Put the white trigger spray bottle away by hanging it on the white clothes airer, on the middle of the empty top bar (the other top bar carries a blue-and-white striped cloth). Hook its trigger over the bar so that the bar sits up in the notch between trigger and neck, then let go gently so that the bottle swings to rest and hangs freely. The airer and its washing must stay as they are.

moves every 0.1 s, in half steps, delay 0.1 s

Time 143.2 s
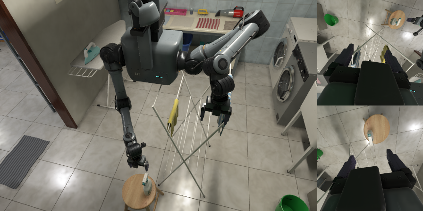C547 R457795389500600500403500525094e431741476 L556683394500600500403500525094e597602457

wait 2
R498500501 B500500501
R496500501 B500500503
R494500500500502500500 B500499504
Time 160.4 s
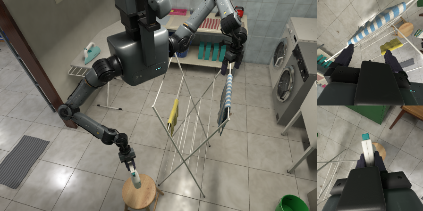C547 R443793388520590461410501456028e355712440 L594683483500600500415500448094e578602557

R486398470496472498500e467418450
R486398470496472500500e472406445
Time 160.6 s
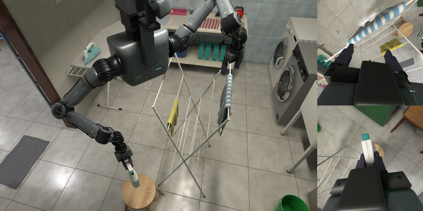C547 R442783386525590463416501446028e352703435 L594683484500600500415500448094e578602557

R485398468496472500500
R486398466498472499500
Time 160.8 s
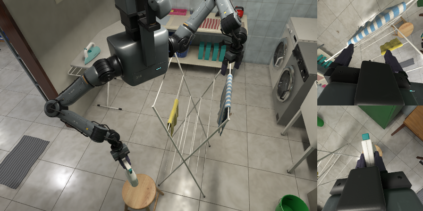C547 R440772383529589466422501437028e349692429 L594683483500600500415500448094e578602557

R491398464498472499500e487416473
R494398463496472500500e495466497
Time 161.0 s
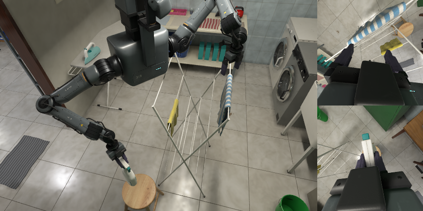C547 R438759379533590471432502427028e347681425 L594683483500600500415500448094e578602557

R497400462496472500500e494488504
R497402458496472498500e499490497
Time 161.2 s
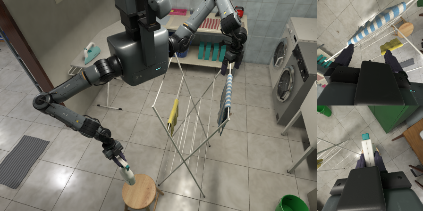C547 R438751376535590474438501421028e347679425 L594683484500600500415500448094e578602557

R498400454496472498500e502480487
R499400453496472498500e506466479
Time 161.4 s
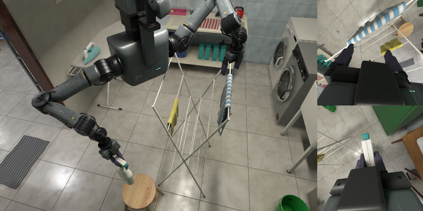C547 R438738371538590479450501413028e348676423 L594683484500600500415500448094e578602557

R501402449496472498500e509448473
R505404446497472496500
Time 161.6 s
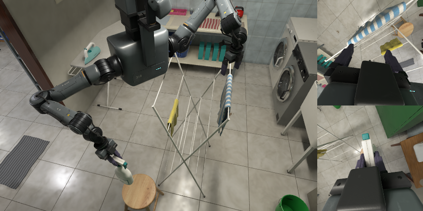C547 R438728366541590484460502408028e349670419 L594683484500600500415500448094e578602557

R507406445496472498500
R511408443496472500500
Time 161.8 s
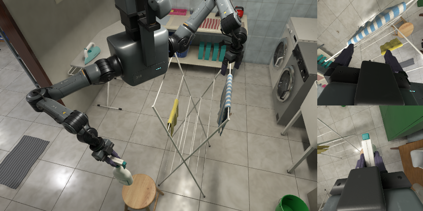C547 R439718360543589488471502404028e351660416 L594683484500600500415500448094e578602557

R512412441496472500500
R512424445496474498500
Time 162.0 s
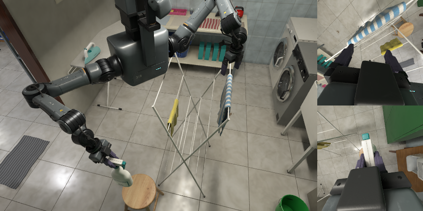C547 R441709354545589493482501402028e355649412 L594683483500600500415500448094e578602557

R512438454498478499500
R511454465497484501500
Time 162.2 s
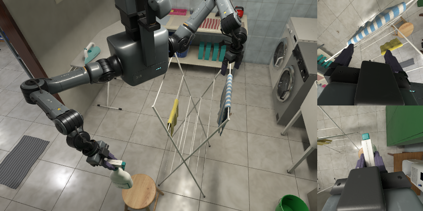C547 R442704350545589497490502401028e360641409 L594683484500600500415500448094e578602557

R507466472497490501500
R504480484
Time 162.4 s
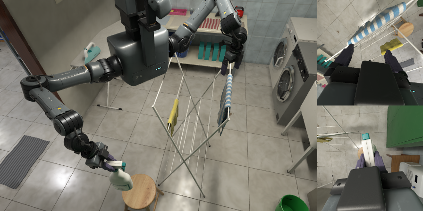C547 R443701347545589497493501400028e363637408 L594683484500600500415500448094e578602557

hold
R498496499498500499500
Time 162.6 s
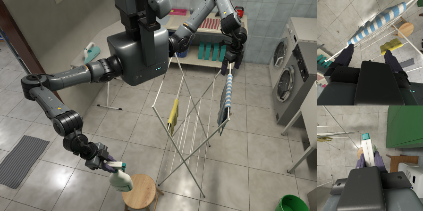C547 R443701347545589497492501400028e364636408 L594683484500600500415500448094e578602557

hold
hold
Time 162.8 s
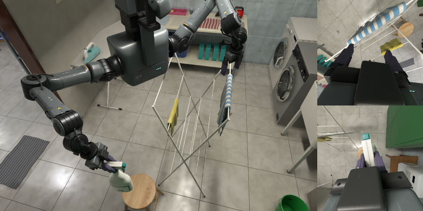C547 R443701347545589497493500400028e363636408 L594683484500600500415500448094e578602557

hold
hold
R499494497
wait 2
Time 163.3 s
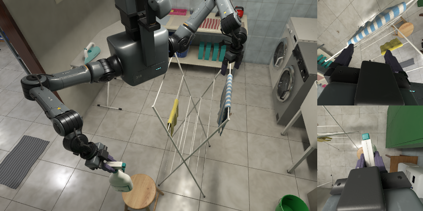C547 R443701347545589497493500400028e364636408 L594683484500600500415500448094e578602557

hold
B499501500
B496504499
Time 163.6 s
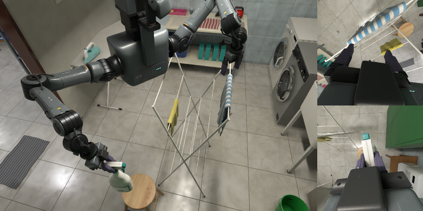C547 R443701347545589497493500400028e364636408 L594683484500600500415500448094e578602557

B492508498
B487512498
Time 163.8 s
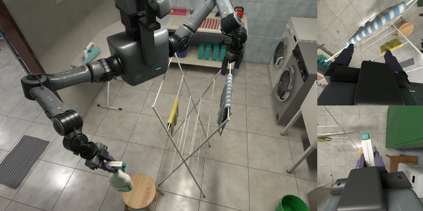C547 R443701349545589497492500400028e364636410 L595683485500600500414500448094e579602559

B482517497
B478521496
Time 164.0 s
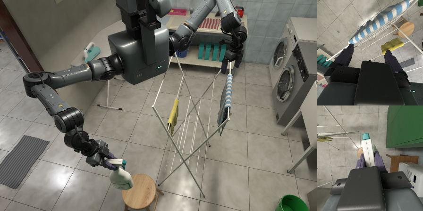C547 R443701353545589496492500400028e365636416 L595683488500600500414500448094e580602564

B475525495
R500494500501500498500 B471528495
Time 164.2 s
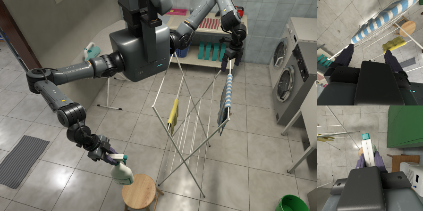C547 R444701362545589496491500400028e366636424 L597683496500600500414500449094e582602570

B467531494
B464534493
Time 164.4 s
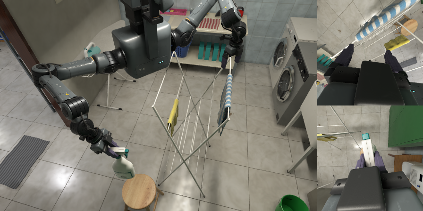C547 R445701372545589496490501400028e367636435 L599683505500600500413500450094e585602579

B461538493
B458541493
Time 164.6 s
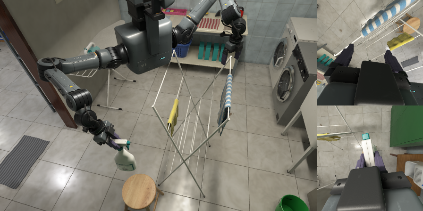C547 R445701381545589496489500401028e369636447 L601683512500600500413500451094e588602589

B455543492
B453545491
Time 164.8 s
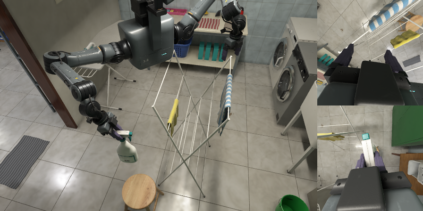C547 R447701394545589495488500401028e371636462 L604683524500600500412500452094e592602601

B452547491
B451548491
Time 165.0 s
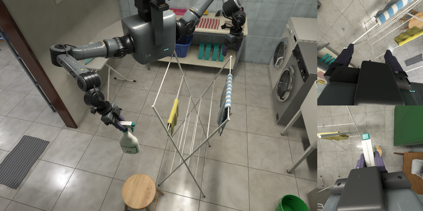C547 R449701412545589494487501401028e374636478 L608683539500600500412500453094e596602614

B449549491
B448550490
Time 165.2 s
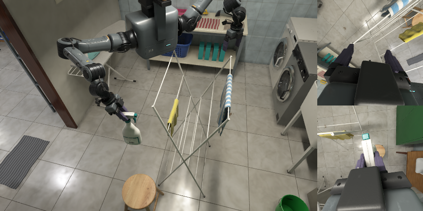C547 R451701428545589494485500401028e377636494 L612683552500600500411500455094e601602627

B448551490
B448551490
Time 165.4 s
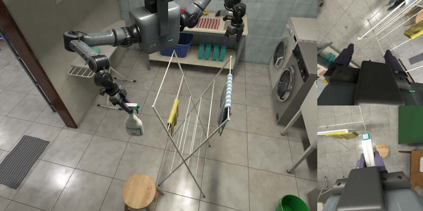C547 R454701444545589493484501401028e380636511 L617683566500600500410500456094e607602641

B448550491
B449549491
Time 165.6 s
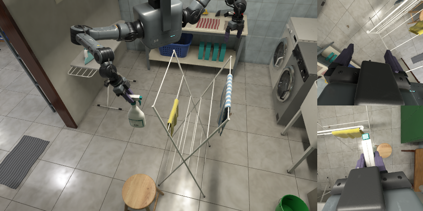C547 R456701456545589493483501402028e384636528 L620683576500600500410500457094e612602654

B451548491
B452547491
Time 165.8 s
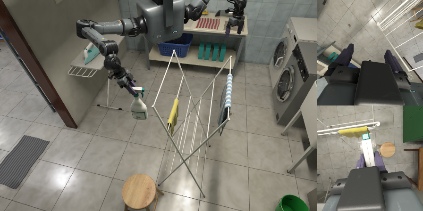C547 R458701471545589492481501402028e387636544 L624683589500600500409500458094e618602667

B454545491
B456542492
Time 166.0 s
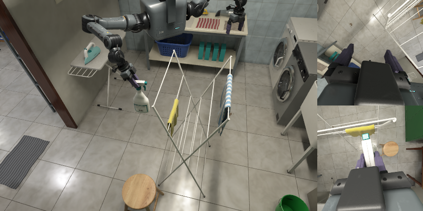C547 R461701485545589491480501402028e391636560 L629683601500600500409500459094e623602679

B458540492
B461538493
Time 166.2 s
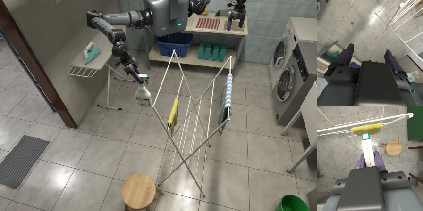C547 R464701502545589491478501402028e394636573 L634683615500600500408500461094e628602690

B464535493
B467531494
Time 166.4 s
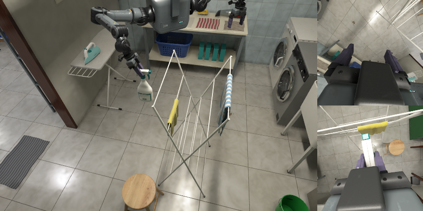C547 R466701510545589490478501403028e398636585 L636683622500600500408500462094e632602699

B471527495
B475524495
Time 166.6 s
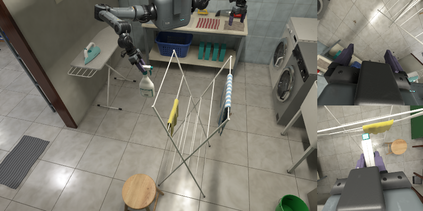C547 R469701522544589490477501403028e400636594 L640683632500600500407500463094e636602707

B479521496
B483517497
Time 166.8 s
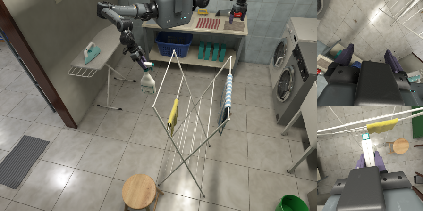C547 R470701527544589490476501403028e402636601 L642683636500600500407500463094e638602712

B487512498
B491508498
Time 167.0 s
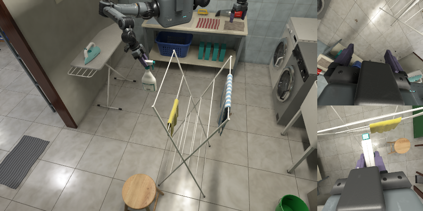C547 R471701532544589489476501403028e403636606 L644683640500600500407500463094e640602716

hold
hold
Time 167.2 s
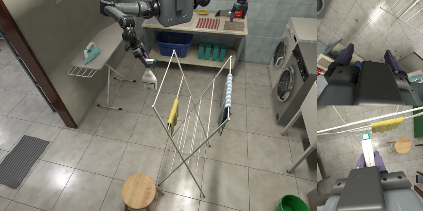C547 R471701534544589489475501403028e404636607 L644683642500600500407500464094e641602717

hold
hold
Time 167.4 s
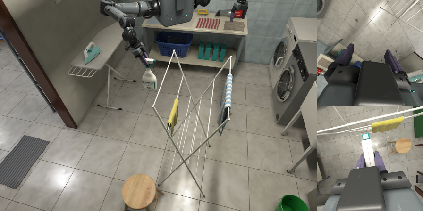C547 R471701533544589489475501403028e404636607 L644683641500600500407500464094e641602717

hold
R520494496
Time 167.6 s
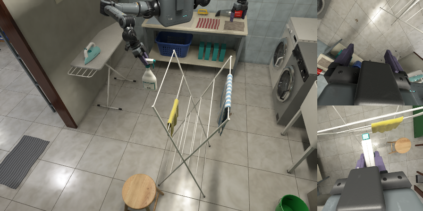C547 R471701533544589489475501403028e404636607 L644683641500600500407500464094e641602717

R543494490
R560496487
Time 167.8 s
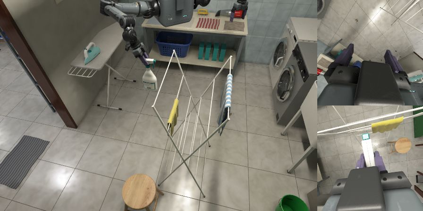C547 R476701532545589489475501403028e406634605 L644683641500600500407500464094e641602717

R565496484
R563496484499502502500
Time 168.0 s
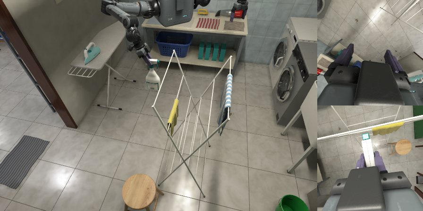C547 R483701531545589489475501403028e410631602 L644683642500600500407500464094e641602717

R557498484
R546502487
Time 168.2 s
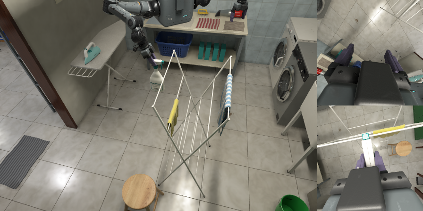C547 R488701530544589489475500403028e415629599 L644683641500600500407500464094e641602717

R536506490
R523514492499500498500
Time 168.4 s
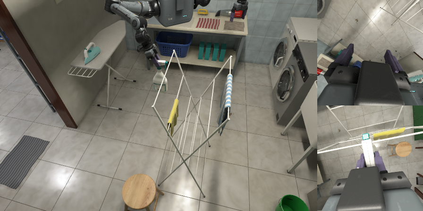C547 R494703528544589489474500403028e418628596 L644683641500600500407500464094e641602717

R512522495499500496500
R502528499498500493500
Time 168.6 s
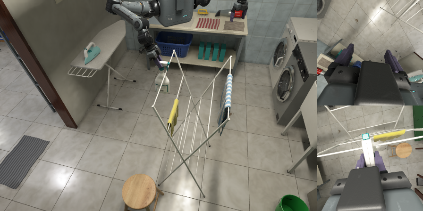C547 R496706528545588488474500403028e418630595 L644683641500600500407500464094e641602717

R498530499497500489500
R498530499496500486500
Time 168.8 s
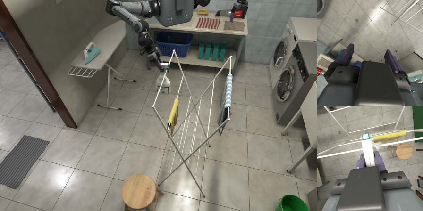C547 R496710528549586487474500403028e415633596 L644683641500600500407500464094e641602717

R498530501498500487500
R498524499497498489500
